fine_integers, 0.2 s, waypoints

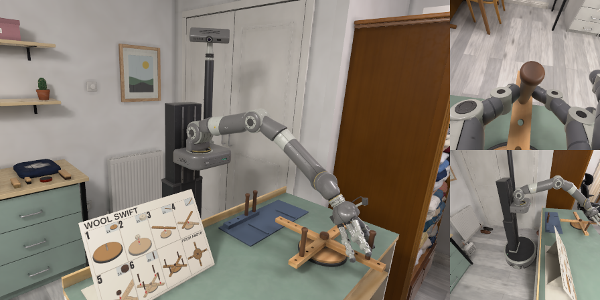R 971 69 117, 74 1 -68, 7 -100 6, 14, tips 0 -19 176, 30 98 175, 0 19 178, -30 105 172. Base. Camera 1265 -997 710, -69 68 -25, 70 72 4
97094,6893,11733,28442,1358,12500,1402,0,-1865,17573,3034,9837,17492,0,1867,17795,-3034,10504,17225,0,0,0

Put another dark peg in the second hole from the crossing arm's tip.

97092,6885,11725,28442,1358,12497,1765,0,-2119,17570,3034,9930,17482,0,2118,17789,-3034,10127,17391,-3,-1,1
